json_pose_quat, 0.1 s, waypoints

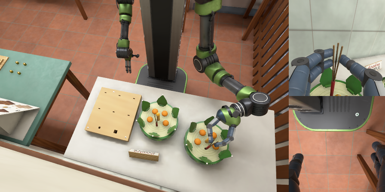R 33 -225 582, -1 0 -100, 100 10 -1, 126, tips 0 -75 146, 12 74 147, -12 74 147. L 592 355 997, 93 -35 -11, -36 -93 0, 8, tips 0 12 145, 12 -13 147, -12 -13 147. Base. Camera 774 187 1713, -39 -19 -90, -25 96 -9
{"right": {"position": [0.033, -0.225, 0.582], "rotation": [0.003, -0.671, -0.741, 0.004], "gripper": 0.126, "thumb": [0.000, -0.075, 0.146], "index": [0.012, 0.074, 0.147], "middle": [-0.012, 0.074, 0.147]}, "left": {"position": [0.592, 0.355, 0.997], "rotation": [0.122, 0.734, -0.134, 0.655], "gripper": 0.008, "thumb": [0.000, 0.012, 0.145], "index": [0.012, -0.013, 0.147], "middle": [-0.012, -0.013, 0.147]}, "base": [0.000, 0.000, 0.000]}

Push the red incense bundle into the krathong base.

{"right": {"position": [0.033, -0.225, 0.581], "rotation": [0.002, -0.670, -0.742, 0.002]}, "left": {"position": [0.591, 0.357, 0.984], "gripper": 0.000, "thumb": [0.000, 0.004, 0.142], "index": [0.012, -0.004, 0.143], "middle": [-0.012, -0.008, 0.144]}, "base": [-0.001, 0.000, 0.000]}
